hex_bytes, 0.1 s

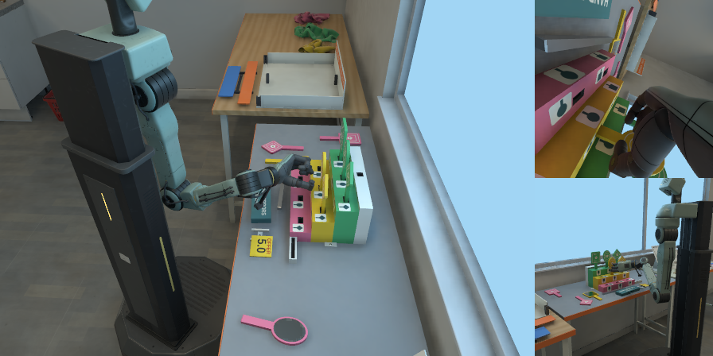R 156 852 1066, 96 26 -1, 3 -4 100, 20, tips 22 28 129, 23 84 130, 8 52 90, -13 48 79. Base. Camera 994, 0 63 78, 100 1 0

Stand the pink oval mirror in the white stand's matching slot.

8047AB78382087E801D19800800800800800800800800800800800800800800800
